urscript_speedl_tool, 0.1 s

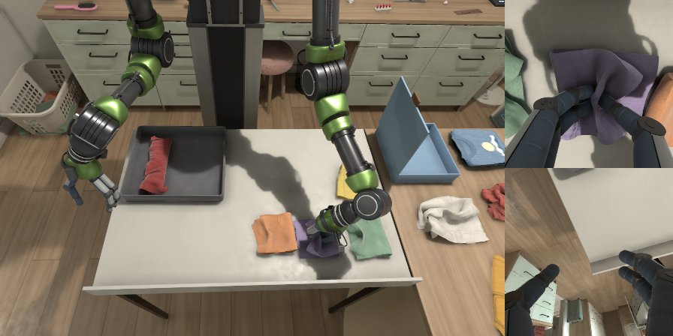R -399 706 348, 2 91 -42, 98 -9 -16, 77, tips 0 -48 145, 12 46 146, -12 46 146. L 243 847 313, 0 100 0, -100 0 -3, 5, tips 0 20 145, 12 -3 146, -12 0 146. Base. Camera 868, 3 83 55, 100 -3 0

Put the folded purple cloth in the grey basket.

speedl(in_tool([0.000, 0.000, 0.000, 0.00, 0.00, 0.00]), a=5) # right
rq_move(98) # right
set_thumb([0.000, 0.000, 0.000]) # right
set_index([0.000, 0.000, 0.000]) # right
set_middle([0.000, 0.000, 0.000]) # right
speedl(in_tool([0.002, 0.005, -0.031, 0.00, 0.00, 0.00]), a=5) # left
rq_move(255) # left
set_thumb([0.000, -0.022, -0.006]) # left
set_index([0.000, 0.014, -0.006]) # left
set_middle([0.000, 0.000, 0.000]) # left
set_base([0.000, 0.000, 0.00])
